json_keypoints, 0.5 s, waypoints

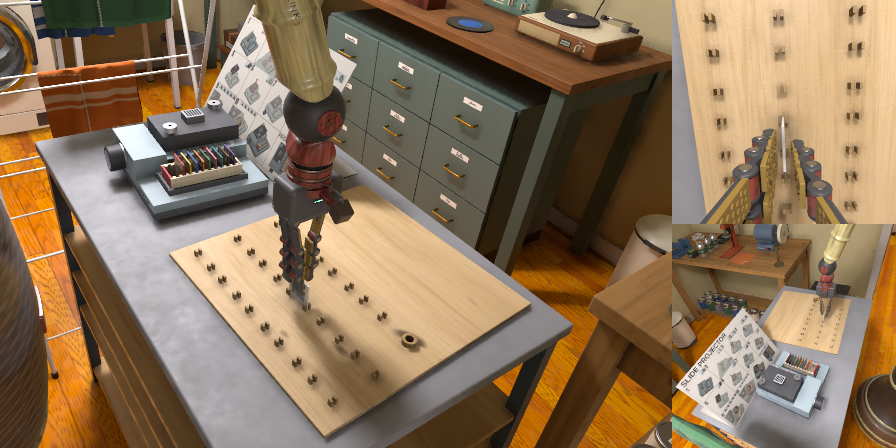R 568 26 72, 0 0 -100, 99 17 0, 15. Base. Camera 226 -590 671, 44 69 -58, 87 -48 10
{"arm": {"points": [568.3, 25.6, 191.9, 550.9, 23.0, 71.9, 585.4, 29.1, 71.9]}, "base": [0.0, 0.0, 0.000]}

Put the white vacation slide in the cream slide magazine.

{"arm": {"points": [568.5, 25.7, 191.1, 558.2, 24.2, 71.1, 578.0, 27.7, 71.0]}, "base": [0.0, 0.1, 0.000]}
